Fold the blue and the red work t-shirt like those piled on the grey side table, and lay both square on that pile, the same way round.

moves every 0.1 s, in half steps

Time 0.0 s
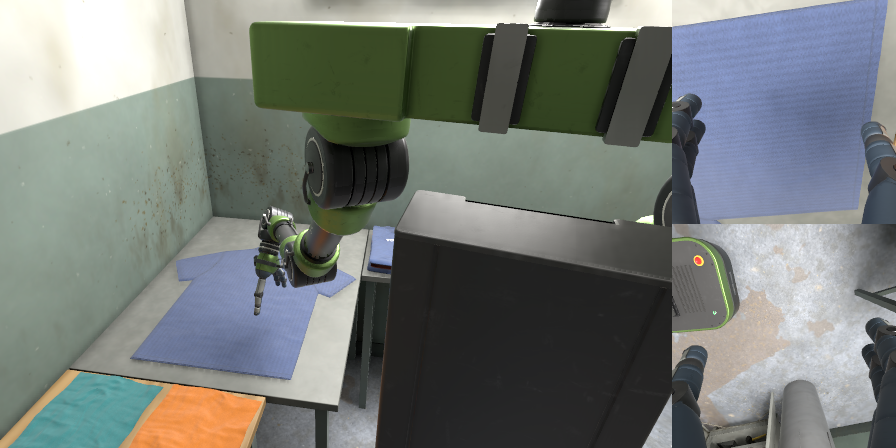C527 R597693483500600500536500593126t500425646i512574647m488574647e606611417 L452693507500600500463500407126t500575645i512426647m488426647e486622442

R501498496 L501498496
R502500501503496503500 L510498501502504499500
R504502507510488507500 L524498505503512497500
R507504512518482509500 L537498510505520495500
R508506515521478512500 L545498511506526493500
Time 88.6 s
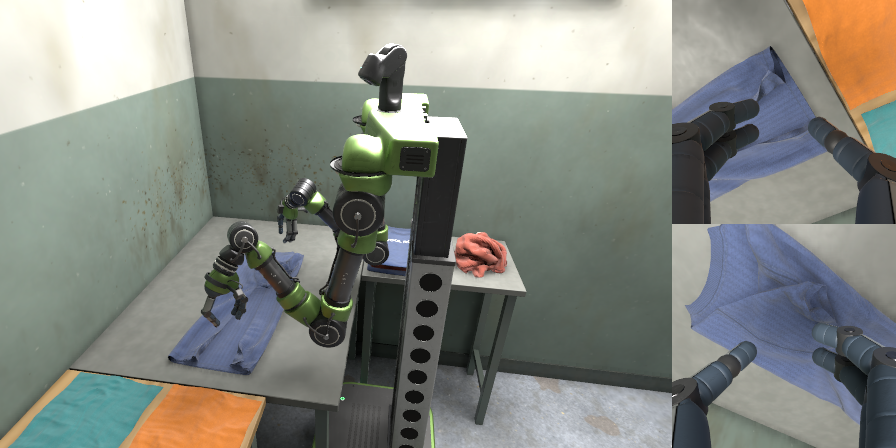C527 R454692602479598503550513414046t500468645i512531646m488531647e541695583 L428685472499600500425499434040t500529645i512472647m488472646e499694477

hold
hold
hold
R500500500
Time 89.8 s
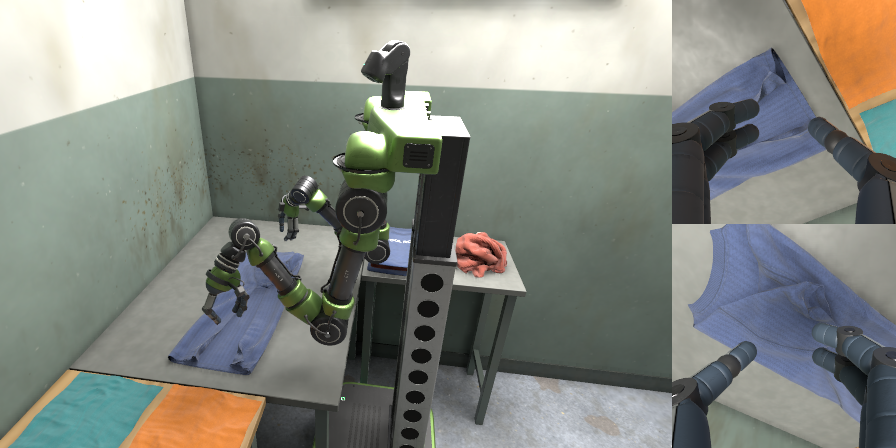C527 R454689602479598503550513414046t500468645i512531646m488531647e541693583 L429682472499600500425499434040t500529645i512472647m488472646e498691477

R504430499e490444499 L504430499e489440501
R502434499e494442500 L502434501e494440500
R502444501e500442500 L500442500e500442500
R502458501e511444499 L500458500e511448499
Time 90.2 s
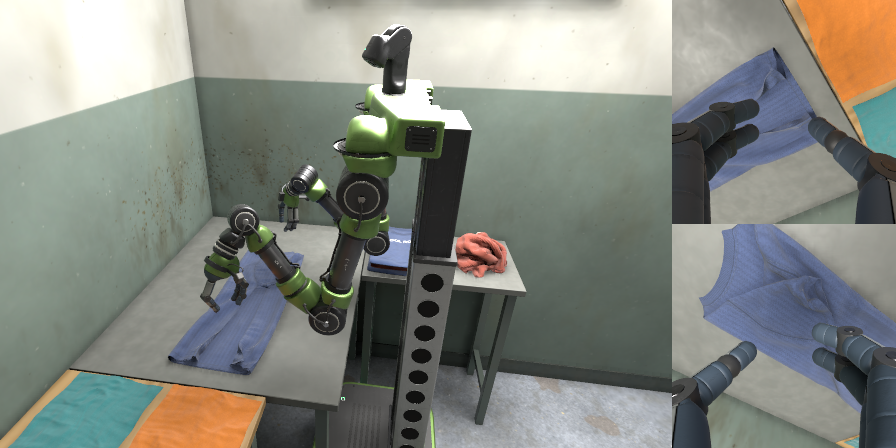C527 R455679602479598503550514414046t500468645i512531646m488531647e540684583 L429672472499600500425499434040t500529645i512472647m488472646e497682477

R502476501
hold
hold
hold
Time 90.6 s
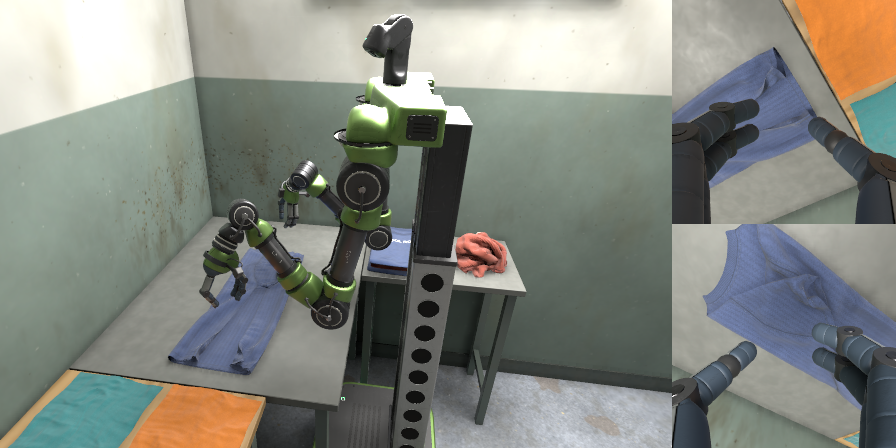C527 R455676602479598503550513414046t500468645i512531646m488531647e541679583 L429669472499600500425499434040t500529645i512472647m488472646e499678476

hold
R500508506499498498500t500505500i500495500m500495500 L497510503500496500500
R499518510496496493500 L492522506500490500500
R497530518493492488500t500505500m500495500 L487538511500484500500
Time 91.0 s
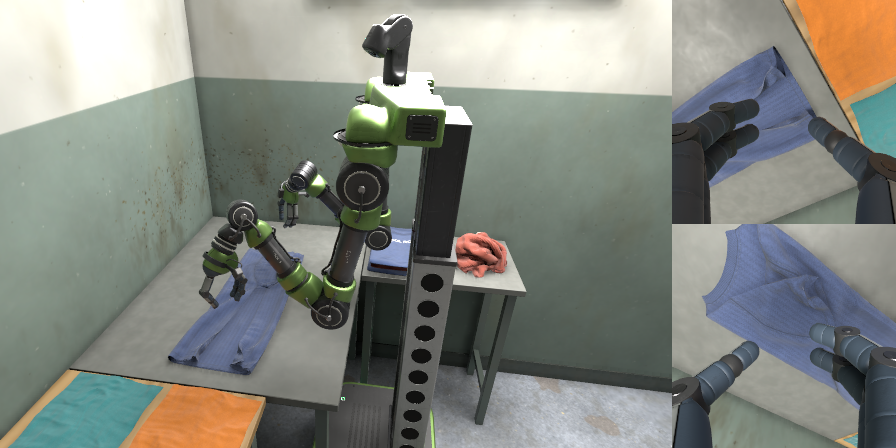C527 R454677602481598502551512415040t500472645i512528646m488528647e541679583 L428670472500600500426500433040t500529645i512472647m488472646e499678477

R494538521492490485500t500505500i500496500m500495500 L482546514500480500500
R493546525490490483500t500505500i500496500m500495500 L479556515500478500500
R492550527490488483500t500505500i500496500m500495500 L477560516500476500500
R492554529488488482500t500505500i500496500m500495500 L474566518500474500500
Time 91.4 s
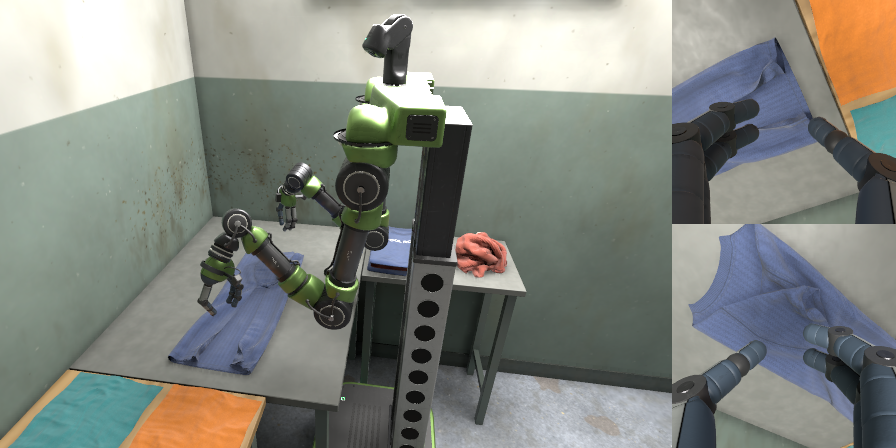C527 R453684606489599497556503417029t500477645i512524646m488523647e539679583 L425678474500600500434500425040t500529645i512472647m488472646e501678477

R492556529489486480500t500505500i500496500m500495500 L474570518500472500500
R491560531487486480500t500505500i500496500m500495500 L472574517499470502500
R491562531487486480500t500505500i500496500m500495500 L472576519499470502500
R491564533487486480500t500505500i500496500m500495500 L470578519499470502500
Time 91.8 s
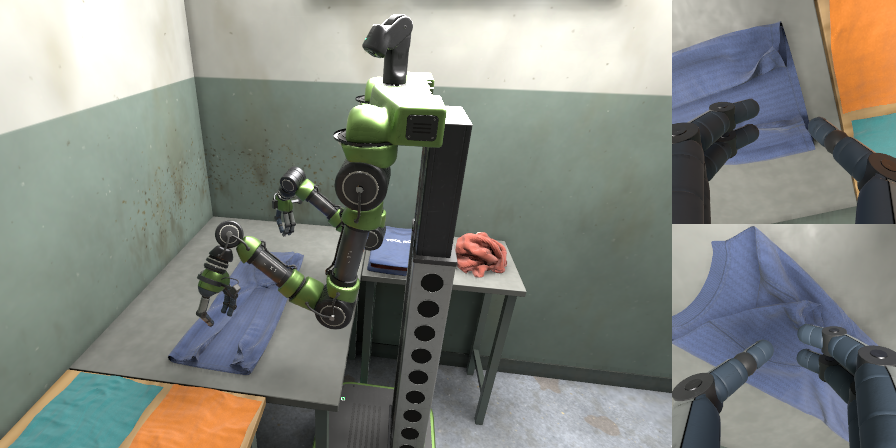C527 R452693610501599489562491422018t500483645i512519646m488517647e535679583 L420690477500600500446500416040t500529645i512472647m488472646e502678477

R491564533487486480500t500505500i500496500m500495500 L470578519500470500500
R491566531486488482500t500505500i500496500m500495500 L472576519502472501500
R492564529486488482500t500505500i500496500m500495500 L474576518502472501500
R492564527486488484500t500505500i500496500m500495500 L477574516500474500500
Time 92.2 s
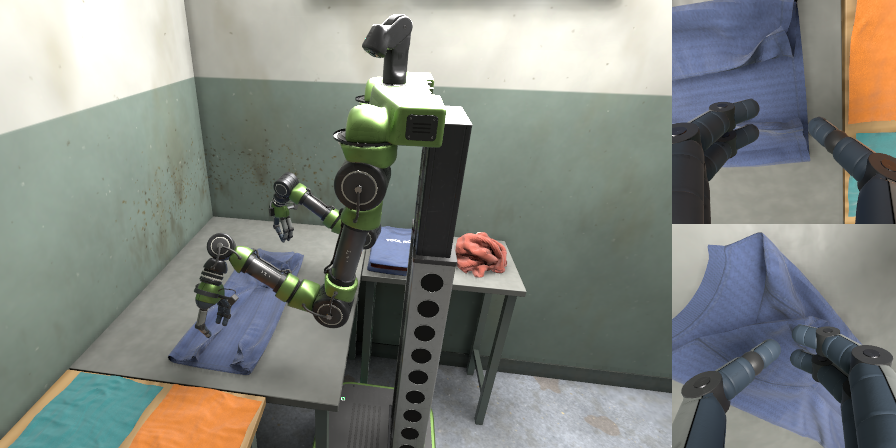C527 R451704615513598482565479427007t500489645i512515646m488511647e530679585 L415702480500600500460500408040t500529645i512472647m488472646e501678478

R493562525487490486500t500505500i500496500m500495500 L480572513500476500500
R494560521489492489500t500504500i500496500m500495500 L482566512500480500500
R495556517493492490500t500503500i500496500m500495500 L485564510499484502500
R499552512494494492500i500496500m500497500 L490558507499488502500
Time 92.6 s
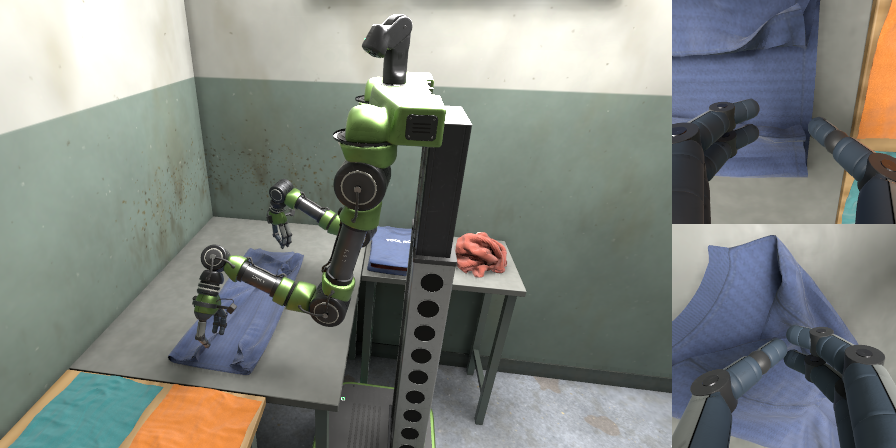C527 R450713619521595477567469433000t500494645i512510646m488506647e526679587 L412713482500600500471500404040t500529645i512472647m488472646e498677479

R500548508i500496500 L492554506500492500500
R501544504497498497500i500495500 L497548503
R501542502t500504498i500498499m500496498 L498544501502498501500
R502538501t500512494i500493496m500490495 L500540500
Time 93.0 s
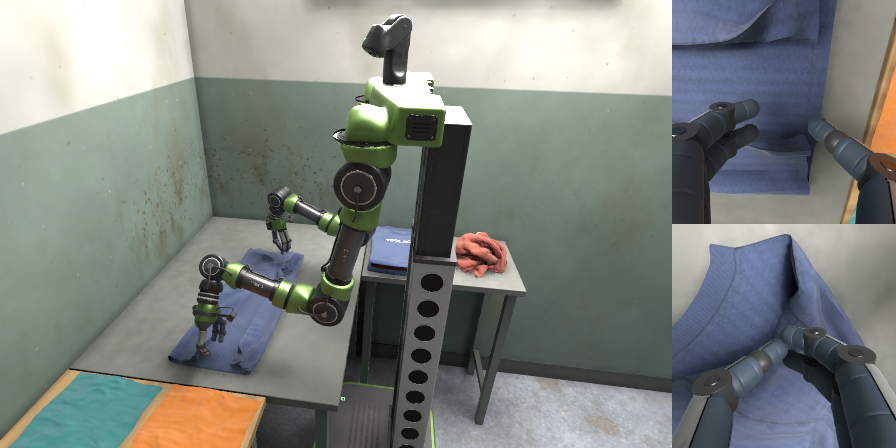C527 R449721620524594475567466435000t500495645i512506646m488505647e525679587 L411721483500600500475500403040t500529645i512472647m488472646e498677479

R502534501t500519489i500487493m500484492 L502536499
R502530499t500516490i500489494m500486493 L502532499
R502528499t500509496i500494498m500491497 L502528499
R502524499t500501500i500501500m500497499 L502524499
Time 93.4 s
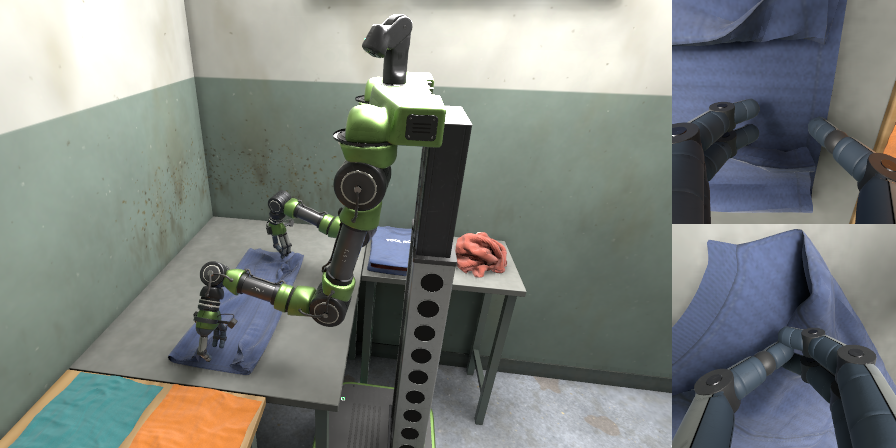C527 R449726620524594475567465435000t500499643i512504645m488503646e526679587 L411727483500600500475500403040t500529645i512472647m488472646e499678479

R502520501t500498501i500502501m500499500 L502520499
R500518500i500502501m500499499 L502518499
R502514501m500499499 L502514501
R500512500 L500510500
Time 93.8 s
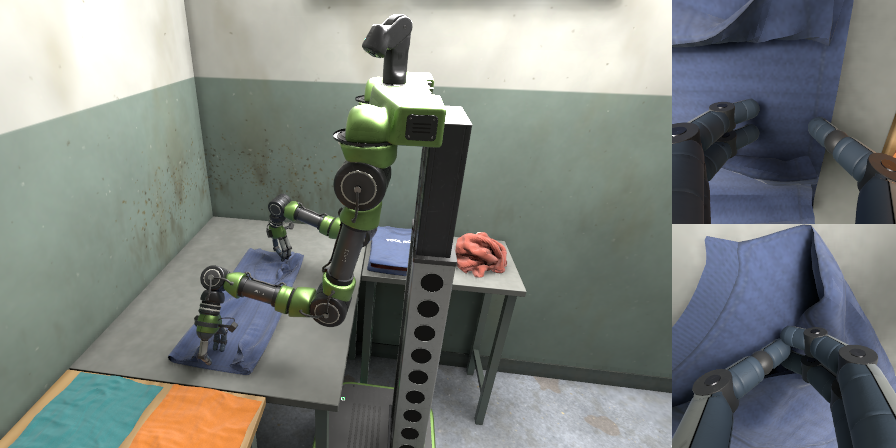C527 R449729620524594475567465435000t500496644i512506646m488504646e526679587 L411730483500600500475500403040t500529645i512472647m488472646e499678479

R502510499t500506497i500496498m500494497 L502508501
Rt500517490i500487494m500485493
R502502499t500526482i500480488m500478487
Rt500526483i500480489m500477487
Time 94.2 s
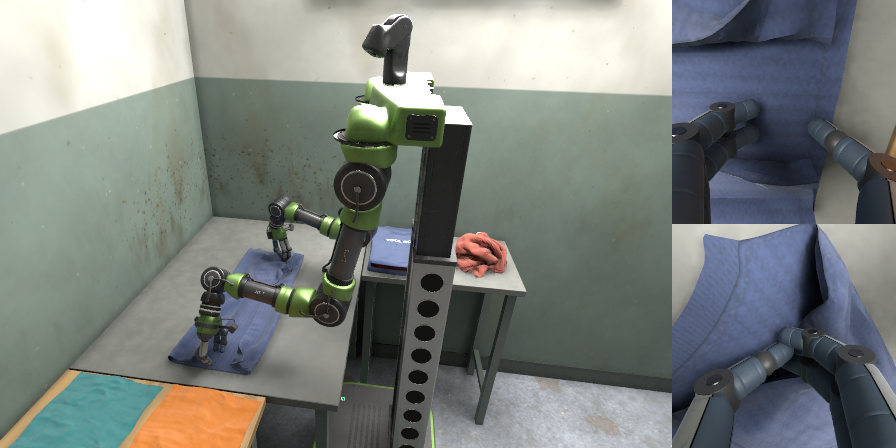C527 R449731620524594475567466435000t500500642i512504645m488502645e527679587 L411731483500600500475500403040t500529645i512472647m488472646e499678479

Rt500523484
hold
Rt500520486m500481489 Li500501500
Ri500483491
hold
hold
R500498500
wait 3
R505500497 L498502499t500500501m500500501
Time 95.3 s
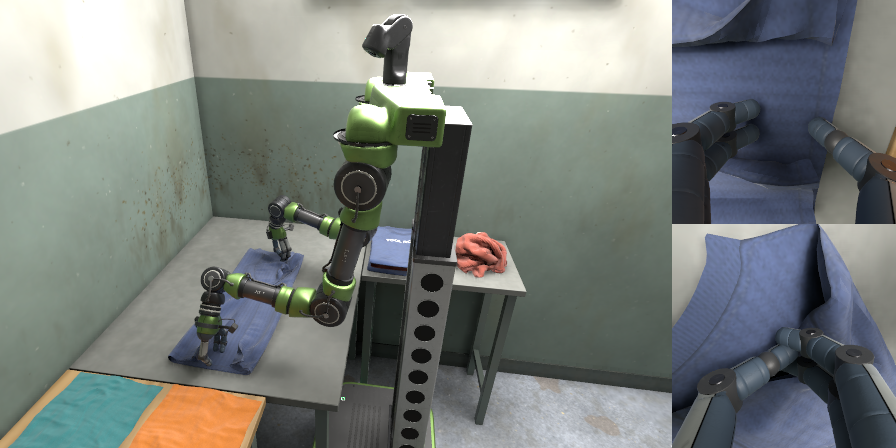C527 R449730620524594475567466435000t500503641i512502644m488499644e526679587 L411731483500600500475500403040t500529645i512472647m488472646e499678479

R510500494 L494502500500502500500
R516500494 L491502502500504500500
R519498493 L489502501500506500500
R519498493 L487502501500506500500
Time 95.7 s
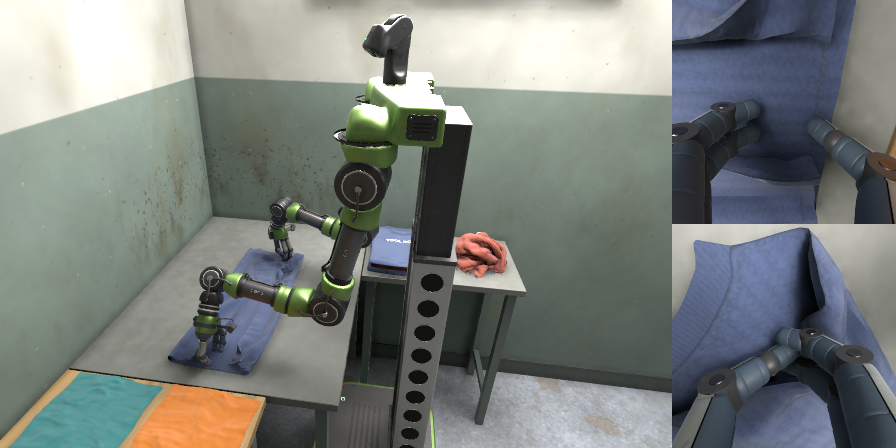C527 R451731619524594475567466435000t500503641i512502644m488499644e528679586 L410731484500600500473500404039t500529646i512472647m488472647e498677479

R521498493 L485502502500508500500m500499500
R521500491499500502500 L485502502500508500500t500501500i500499500
R523500492 L484502504500508500500
R524498490 L484502504500508500500
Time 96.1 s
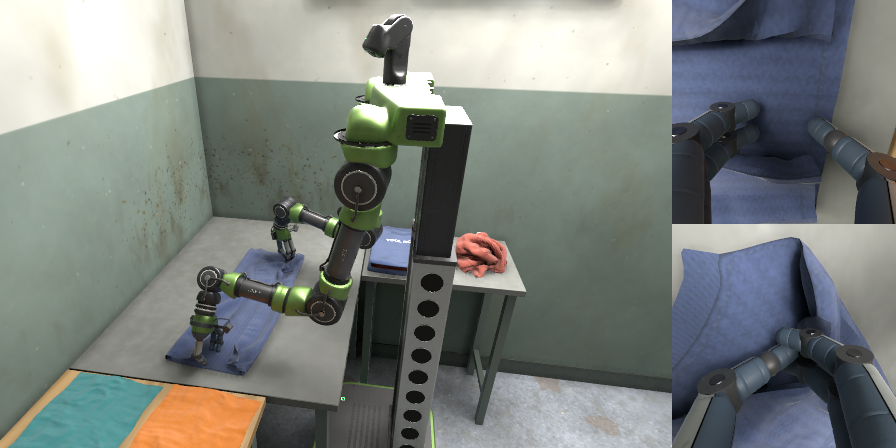C527 R454731618523594475568466435000t500503641i512502644m488499644e531679585 L407731484500600500469500405040t500529646i512472647m488472647e496677479

R526498489 L482502505500508500500m500499500
R526500489500502500500 L482502505500510500500
R528500489 L482502505500510500500t500501500
R529500487 L482502505500510500500
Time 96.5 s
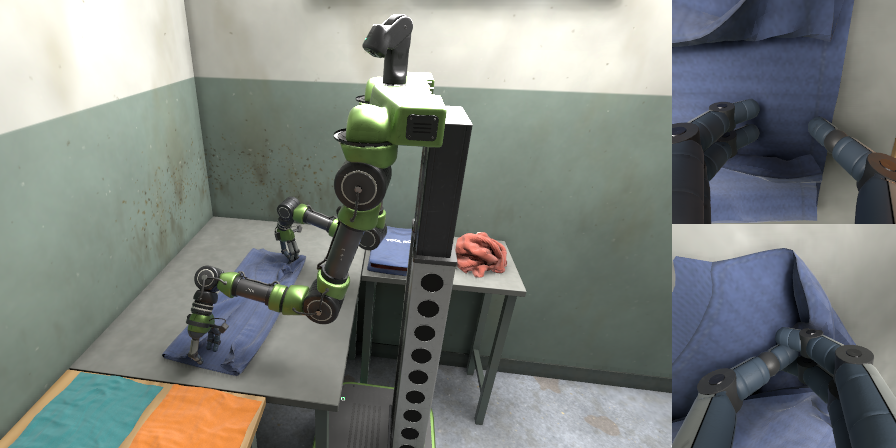C527 R458731616523594475567466434000t500503641i512502644m488499644e535679583 L404731485500600500465500406040t500529646i512472647m488472647e494676480

R529498487 L479502507501510502500t500500499
R529498485498500501500 L479502507501510502500t500500499
R532500484 L479502509500512500500i500501500
R533500484 L479502509500512500500
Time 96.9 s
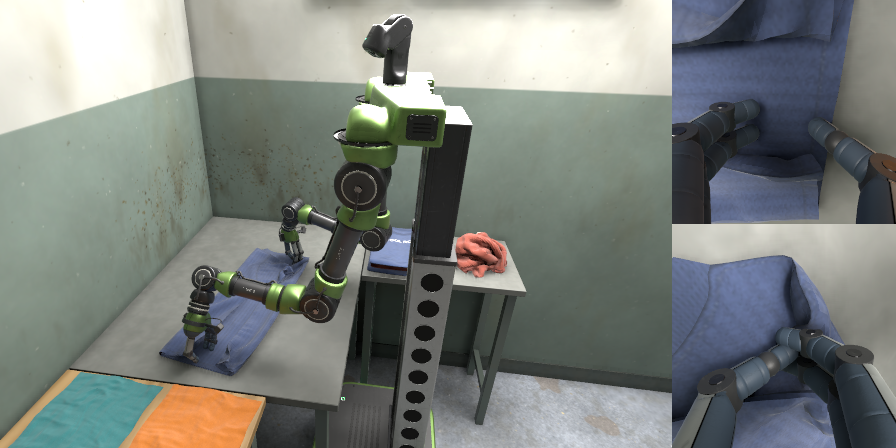C527 R463731614522594474567466434000t500503641i512502644m488499644e539679581 L401731486500600500460500409040t500529645i512472646m488472647e492676481

R533500484 L478502511500512500500
R532498482500502500500 L478502511500512500500
R532498482 L476502512500512500500t500500501
R535500481 L476500512499512502500
